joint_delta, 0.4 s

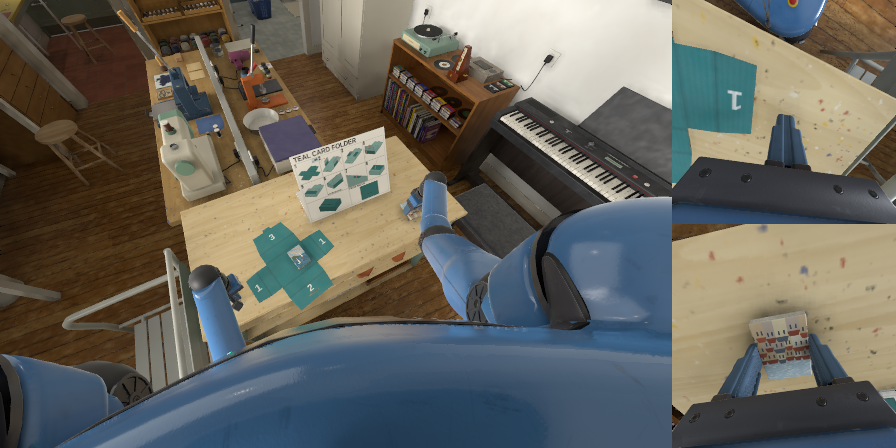R joints 30 33 46 6 -73 -45, 574 -472 28, 13 4 -99, -24 97 0, 59. L joints 17 -13 109 0 -97 10, 346 299 46, 0 0 -100, -46 89 0, 0. Torso joints 787. Base. Camera 96 -15 876, 49 -11 -87, -21 -98 0

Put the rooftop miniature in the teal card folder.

R433379773492354565490 L500500499500500500500 B500500500
